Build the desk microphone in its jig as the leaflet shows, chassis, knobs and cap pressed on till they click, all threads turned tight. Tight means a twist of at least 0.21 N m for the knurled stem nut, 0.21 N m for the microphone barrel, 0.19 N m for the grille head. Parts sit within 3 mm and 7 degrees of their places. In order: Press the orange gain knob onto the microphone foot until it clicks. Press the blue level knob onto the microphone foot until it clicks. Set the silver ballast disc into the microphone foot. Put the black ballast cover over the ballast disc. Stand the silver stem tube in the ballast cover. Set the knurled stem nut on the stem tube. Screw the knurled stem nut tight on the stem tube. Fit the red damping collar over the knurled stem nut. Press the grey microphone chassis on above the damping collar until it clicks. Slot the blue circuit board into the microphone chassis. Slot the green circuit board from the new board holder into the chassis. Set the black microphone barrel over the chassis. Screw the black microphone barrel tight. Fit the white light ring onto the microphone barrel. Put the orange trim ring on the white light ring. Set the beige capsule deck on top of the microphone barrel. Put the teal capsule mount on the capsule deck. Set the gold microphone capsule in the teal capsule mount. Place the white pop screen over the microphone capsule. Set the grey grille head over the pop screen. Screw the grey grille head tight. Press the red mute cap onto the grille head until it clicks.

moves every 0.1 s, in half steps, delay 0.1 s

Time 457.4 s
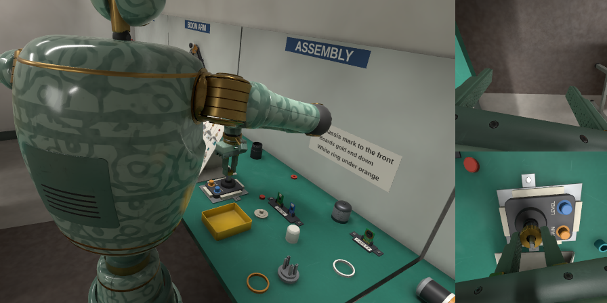C526 R512638484500600500407500464029e566565440 L368616524500600499402499483110e319553472

R501498502502606499500
R501498502500606500500
R501498502502606499500
R501498502502606499500
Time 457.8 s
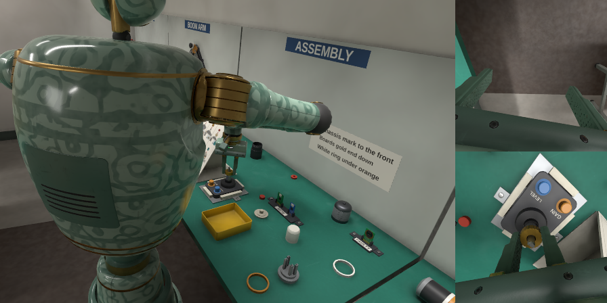C526 R511638484500600500410500543029e566564440 L368616524500600499402499483110e319553472

R501498502500602500500
R501498502502584499500
R500498500502562499500
R502498499500534500500
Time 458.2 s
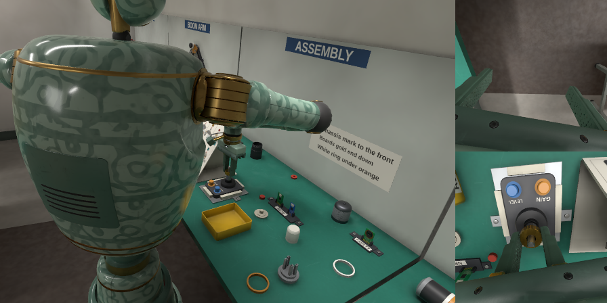C526 R511638484500600500453500588029e566563440 L368616524500600499402499483110e319553472

hold
hold
R500498500500500500500
hold
hold
